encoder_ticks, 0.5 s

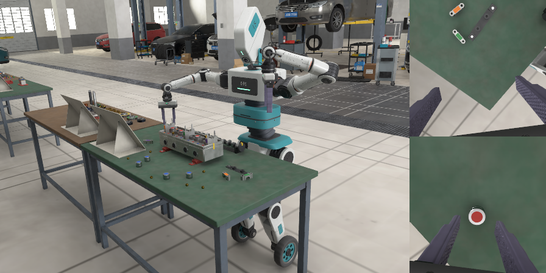R joints 89 108 -99 93 90 -80 -59, 254 -636 75, 0 0 -100, 70 -72 0, 59. L joints 151 68 -118 114 122 -109 1, 330 334 351, 0 0 -100, -71 -71 0, 128. Torso joints 385. Base. Camera 1667 1447 763, -61 -73 -30, -76 65 -5
3056,3274,919,3106,3073,1142,1377,59,3770,2821,711,3340,3436,808,2054,128,385,0,0,2048

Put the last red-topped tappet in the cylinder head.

3031,3259,861,3104,3074,1230,1388,45,3770,2821,711,3339,3436,808,2054,128,385,0,0,2048
